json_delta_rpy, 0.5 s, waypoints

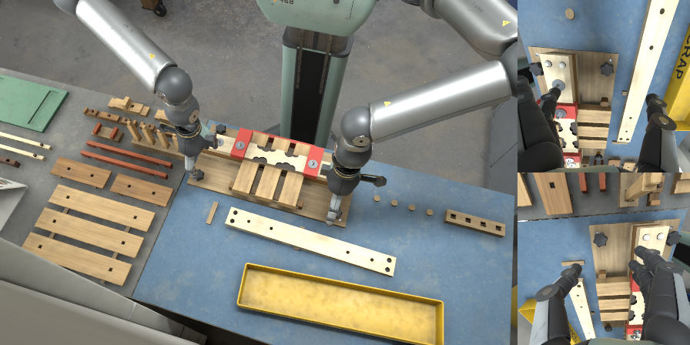R 464 -202 121, 0 1 -100, -100 0 0, 73, tips 0 -44 149, 23 54 150, 0 47 151, -23 54 150. L 466 176 123, 0 0 -100, 100 -1 0, 126, tips 0 75 145, 23 -102 129, 0 -73 147, -23 -100 132. Base. Camera 898 125 1064, -42 -15 -90, -29 96 -3

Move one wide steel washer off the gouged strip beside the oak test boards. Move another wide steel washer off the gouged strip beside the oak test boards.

{"right": {"grip": 1.00, "thumb": {"thumb_x": 0.0, "thumb_y": -31.8, "thumb_z": -4.0}, "index": {"index_x": 0.0, "index_y": 47.9, "index_z": -20.3}, "middle": {"middle_x": 0.0, "middle_y": 27.4, "middle_z": -3.9}, "ring": {"ring_x": 0.0, "ring_y": 47.9, "ring_z": -20.3}}, "left": {"position": {"x": 0.2, "y": 0.0, "z": -0.1}, "thumb": {"thumb_x": 0.0, "thumb_y": 0.7, "thumb_z": -0.1}, "index": {"index_x": 0.0, "index_y": 0.7, "index_z": 0.3}, "middle": {"middle_x": 0.0, "middle_y": -0.4, "middle_z": -0.1}, "ring": {"ring_x": 0.0, "ring_y": -3.3, "ring_z": -3.2}}, "base": {"forward": 0.1, "left": 0.0, "turn_left": 0.0}}
